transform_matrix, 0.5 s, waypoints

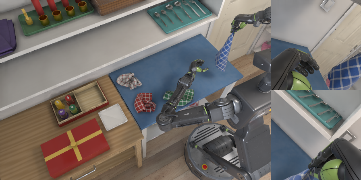R 400 -99 1252, 12 15 -98, 93 32 17, 0, tips 14 44 125, 22 52 126, 3 48 126, -12 47 122, -28 49 109. L 386 64 1033, -14 -96 -25, -99 14 0, 45, tips 15 -16 124, 21 -77 125, 4 -77 125, -12 -77 121, -28 -80 109. Base. Camera -269 856 2206, 50 -21 -84, -45 -89 -4
right matrix: -0.341 0.932 0.123 0.400 0.935 0.322 0.150 -0.099 0.100 0.166 -0.981 1.252; gripper: 0.000; thumb: 0.014 0.044 0.125; index: 0.022 0.052 0.126; middle: 0.003 0.048 0.126; ring: -0.012 0.047 0.122; little: -0.028 0.049 0.109
left matrix: -0.035 -0.990 -0.139 0.386 -0.248 0.143 -0.958 0.064 0.968 0.001 -0.251 1.033; gripper: 0.045; thumb: 0.015 -0.016 0.124; index: 0.021 -0.077 0.125; middle: 0.004 -0.077 0.125; ring: -0.012 -0.077 0.121; little: -0.028 -0.080 0.109
base: 0.000 0.000 0.000

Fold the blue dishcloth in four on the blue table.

right matrix: -0.619 0.780 0.086 0.401 0.783 0.606 0.138 -0.097 0.056 0.153 -0.987 1.252; thumb: 0.016 0.059 0.119; index: 0.020 0.042 0.122; middle: 0.005 0.043 0.124; ring: -0.012 0.048 0.122; little: -0.028 0.050 0.109
left matrix: -0.035 -0.990 -0.139 0.386 -0.248 0.143 -0.958 0.064 0.968 0.001 -0.250 1.032; thumb: 0.015 -0.017 0.124; ring: -0.012 -0.078 0.122
